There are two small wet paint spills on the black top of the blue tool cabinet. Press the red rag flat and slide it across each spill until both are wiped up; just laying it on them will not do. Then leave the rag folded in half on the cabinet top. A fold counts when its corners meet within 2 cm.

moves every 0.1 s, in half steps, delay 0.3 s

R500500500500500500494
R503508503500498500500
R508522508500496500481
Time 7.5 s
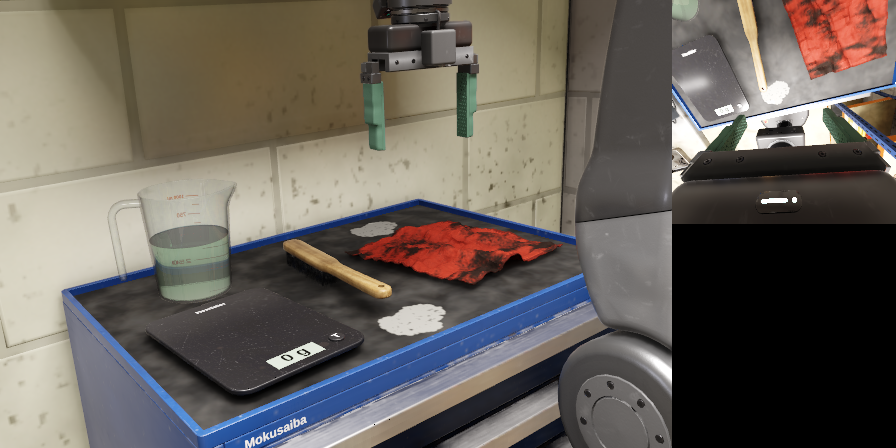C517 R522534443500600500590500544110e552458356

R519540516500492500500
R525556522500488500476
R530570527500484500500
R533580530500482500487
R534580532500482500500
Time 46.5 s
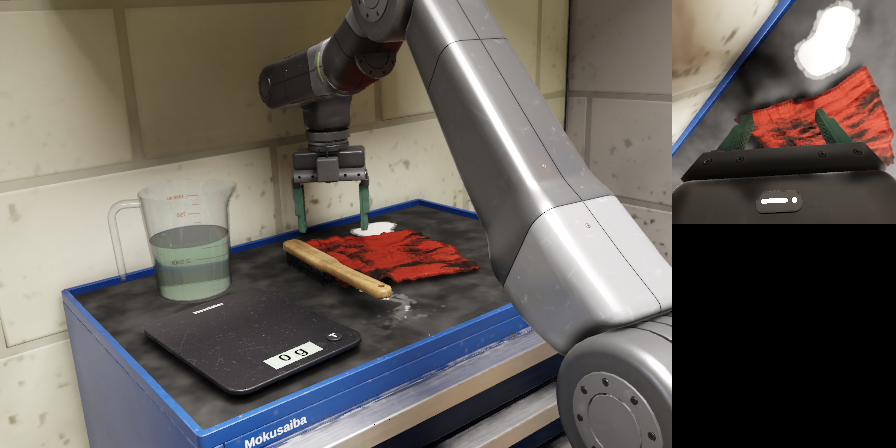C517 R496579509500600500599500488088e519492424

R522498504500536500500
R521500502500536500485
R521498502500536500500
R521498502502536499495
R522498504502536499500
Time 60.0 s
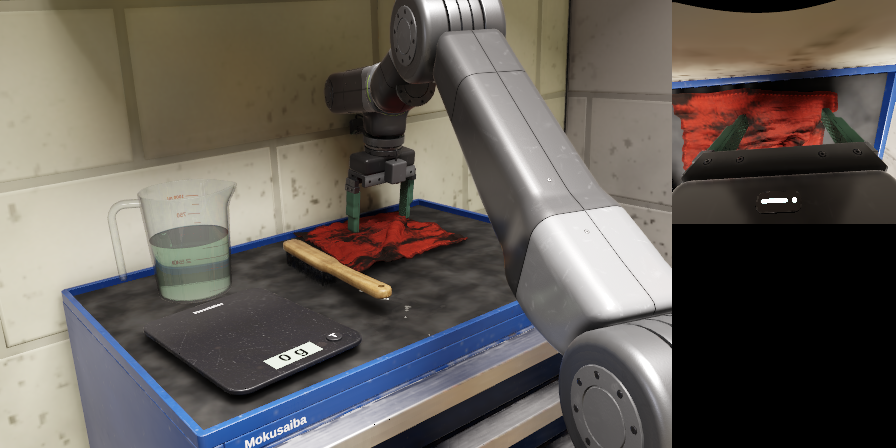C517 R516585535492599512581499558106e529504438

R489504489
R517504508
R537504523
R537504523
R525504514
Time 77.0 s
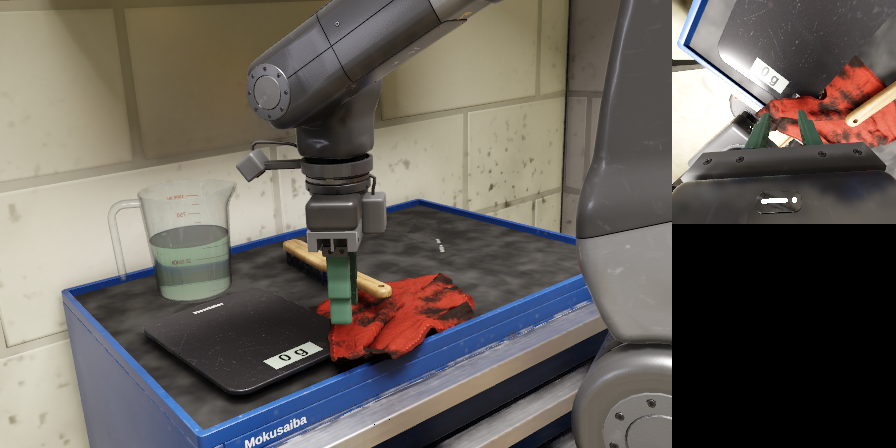C517 R497571411500600500513500599042e549458356

R501500527502464499505
R501502527502464499500
R501502527500464500503
R501500527500464500500
R501502527500464500503
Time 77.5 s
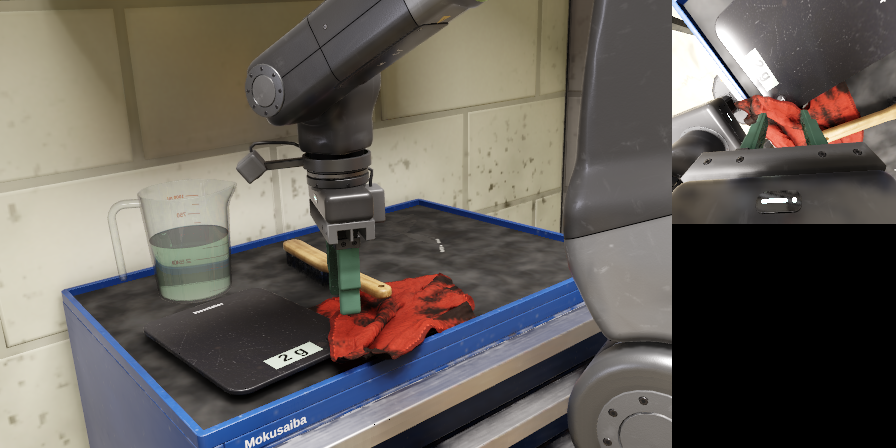C517 R497572418500600500479500598047e545459360

R504502528500464500500
R502506529500466500500
R502522522502474499500
R500540516502482499500
R501548510500490500500
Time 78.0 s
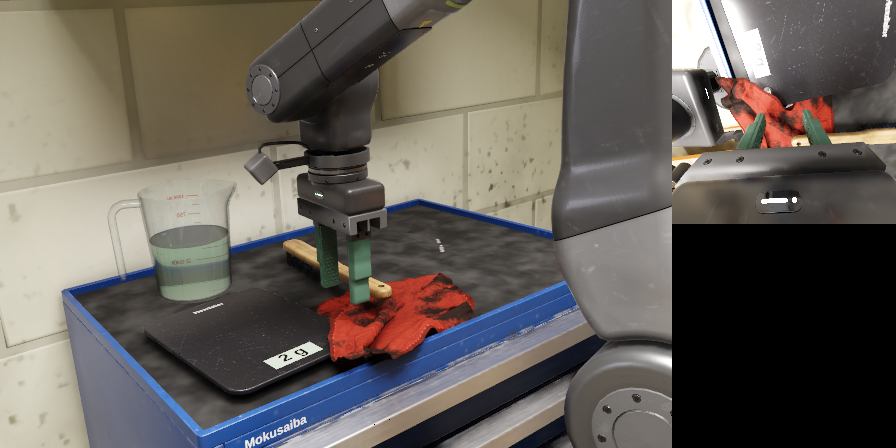C517 R497572426500600499447501585053e541459364

R500546506
R501536502
R502526499
R502514499
hold
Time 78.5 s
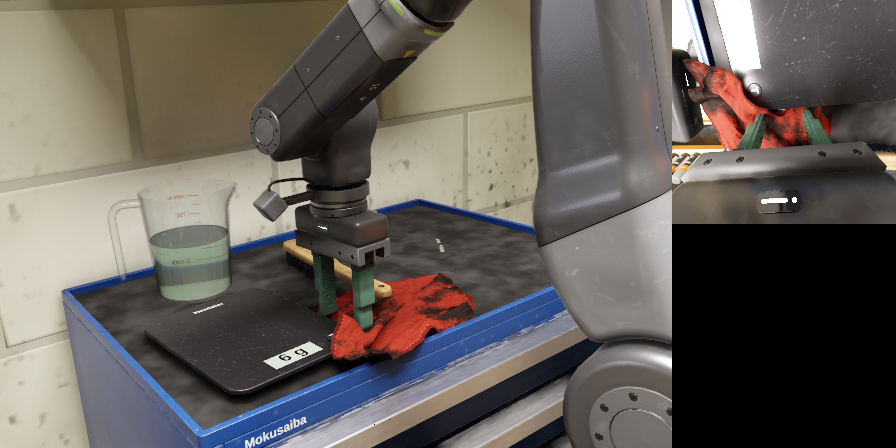C517 R497583430500600499437501578053e534461372

hold
hold
hold
R504504493500500500505
R508504490
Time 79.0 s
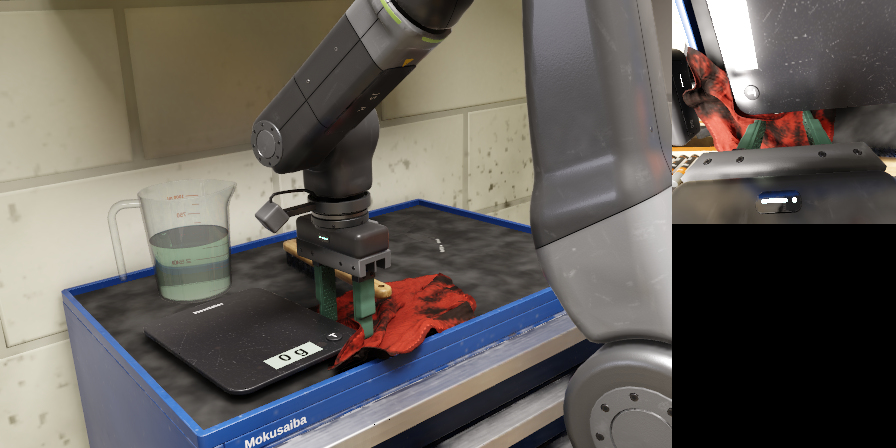C517 R497585430500600500437500578053e532462374

R503504495
R497504503
R499504498
R505504495
R497504503
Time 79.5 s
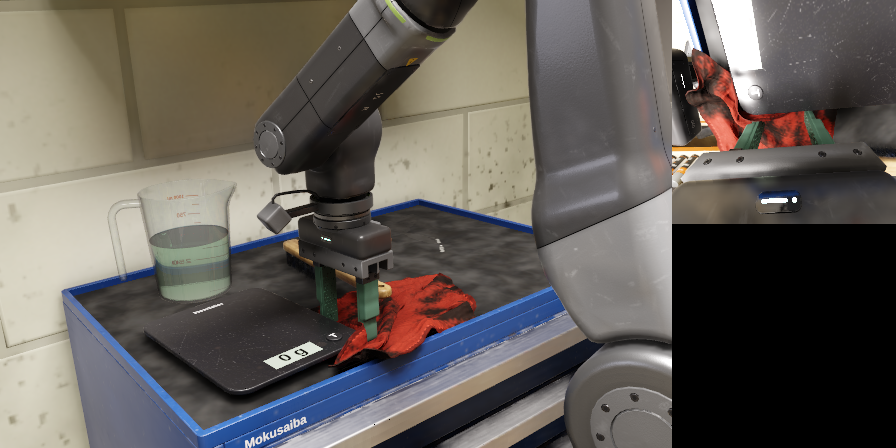C517 R498585429500600500437500578058e533462373

R489504513
R501504498
R519504478
R511504487
R492504510
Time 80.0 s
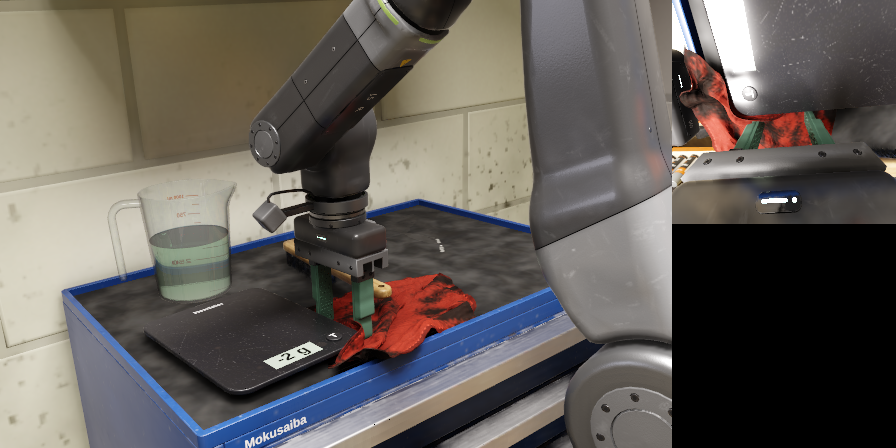C517 R496585430500600500437500578058e532462374

R478504527
R476504532
R483504521
hold
hold
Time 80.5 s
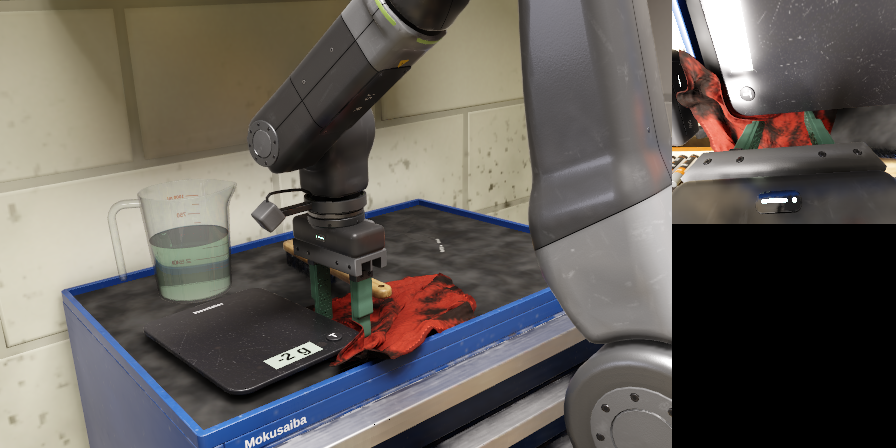C517 R495585432500600500437500578058e532462374

hold
hold
R502504499500500500504
R512504499
R524504496
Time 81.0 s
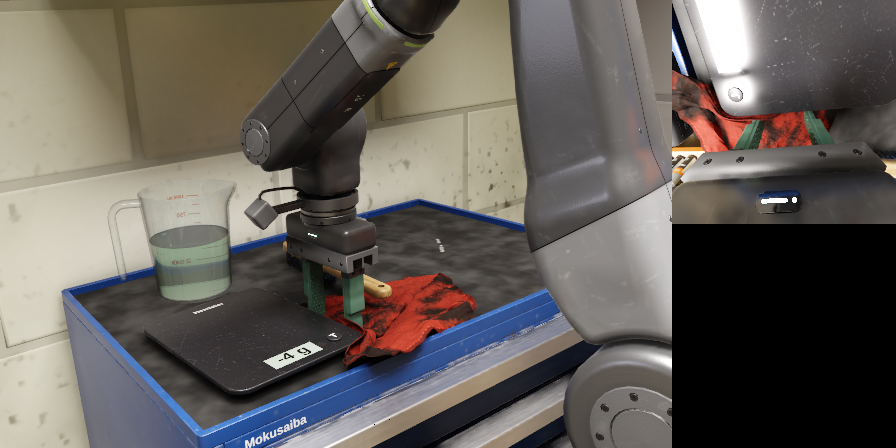C517 R494585433500600500437500578058e530463376

R524504483
R517504472
R502504485
R490504503
R499504498
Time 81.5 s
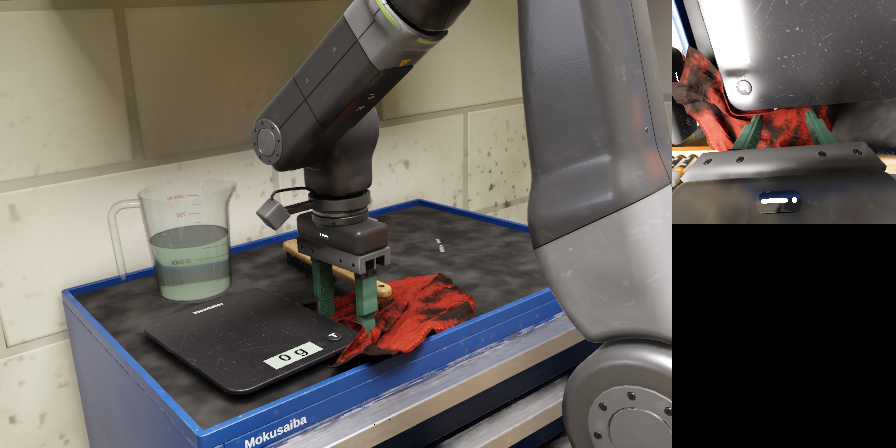C517 R498585431500600500437500578062e532462375

R511504487
R501504496
R487504512
R485504514
hold
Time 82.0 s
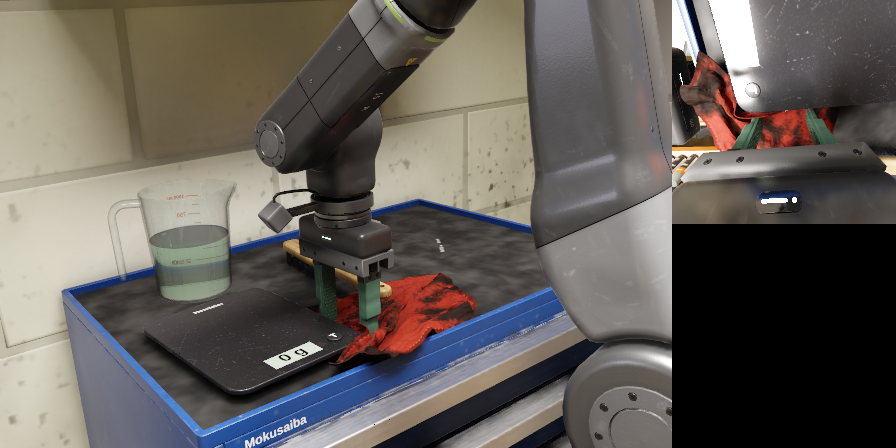C517 R498585430500600500437499578062e533462373

hold
hold
hold
hold
hold
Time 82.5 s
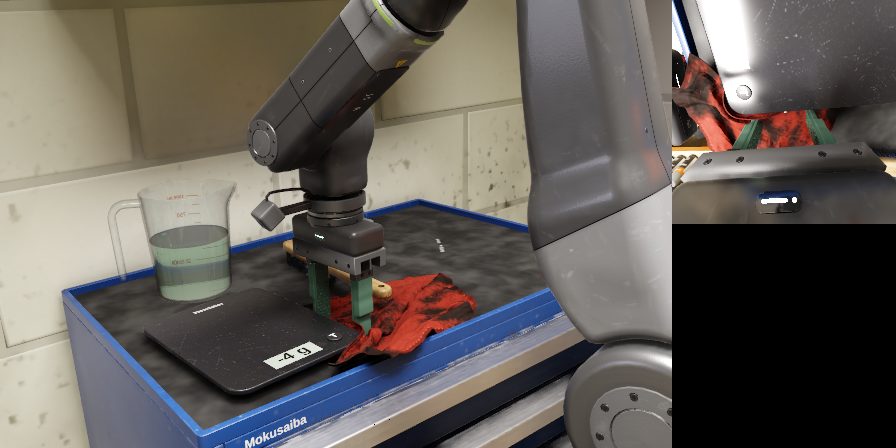C517 R496585432500600500437500578062e531463375

hold
R507504488
R514504477
R515504479
R509504489
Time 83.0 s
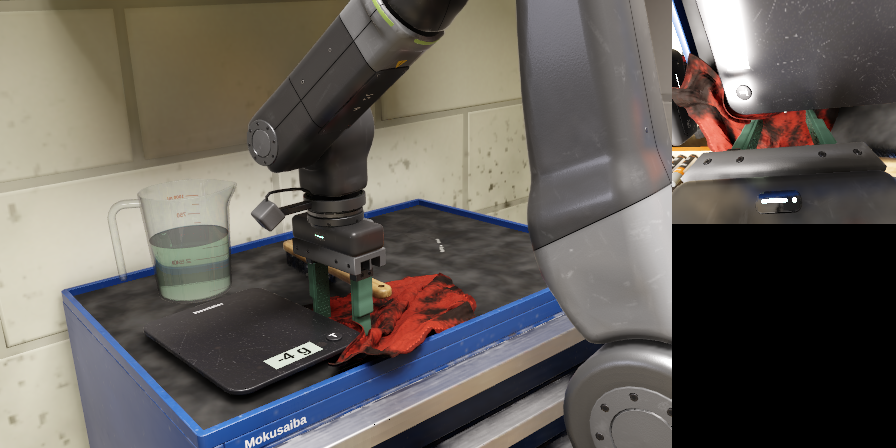C517 R496585432500600500437500578062e531463375

R497504505
R490502515
R494484516
R505462509500502500500
R515438510500504500500
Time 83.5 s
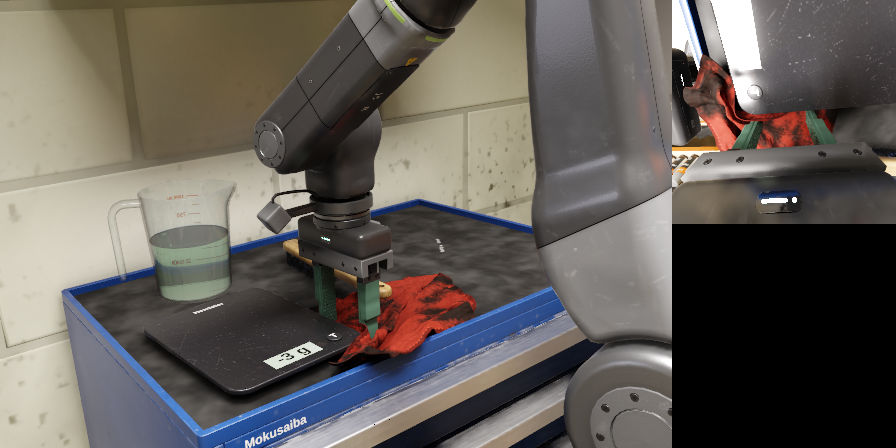C517 R497585430500600500437500578062e533462373

R528428517500508500500
R546448531500518500500
R564478543500530500496
R572494549500534500500
R572498549499536498495
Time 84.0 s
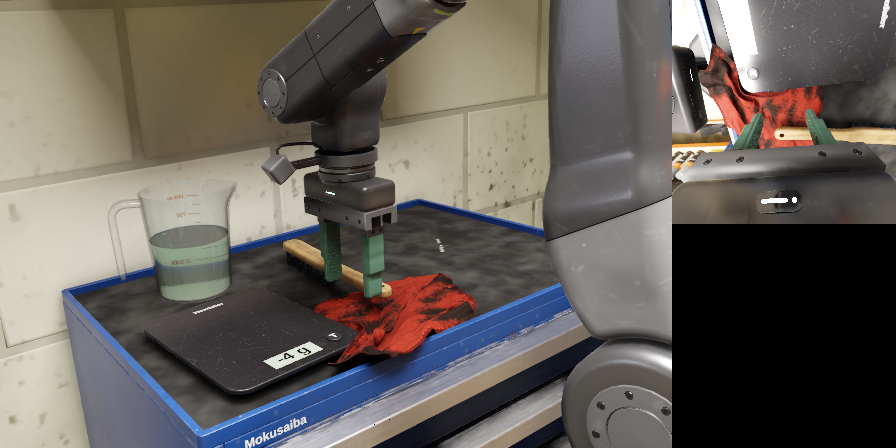C517 R501572434500600500441500581062e538460369

R570502549499536498500
R567508548500532500500
R551528534502524499500
R533546520501514498500
R517554510
